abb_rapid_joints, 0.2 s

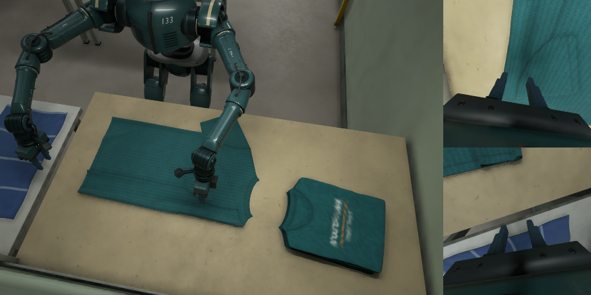R joints 93 33 -105 50 -83 69 -73, 658 -317 903, 22 0 -98, 98 0 22, 41. L joints 90 33 -98 50 -90 71 -73, 661 316 903, 24 1 -97, -97 1 -24, 40. Torso joints 365. Base. Camera 1000 447 1934, -47 -9 -88, -21 98 1
T_ROB_R: MoveAbsJ [92.9,32.6,-105.4,49.8,-83.1,68.9,-72.7], vmax, fine, tool0;
T_ROB_R: g_MoveTo 40.5;
T_ROB_L: MoveAbsJ [89.8,33.3,-97.9,50.4,-89.6,70.8,-72.9], vmax, fine, tool0;
T_ROB_L: g_MoveTo 40.3;
Set_torso [365.2];
Set_base [0.0,0.0,0.0];

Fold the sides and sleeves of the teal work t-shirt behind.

T_ROB_R: MoveAbsJ [93.7,34.1,-106.0,54.1,-83.9,69.1,-70.0], vmax, fine, tool0;
T_ROB_L: MoveAbsJ [90.3,36.5,-98.3,56.3,-90.2,71.0,-70.2], vmax, fine, tool0;
Set_base [0.0,-0.1,0.0];
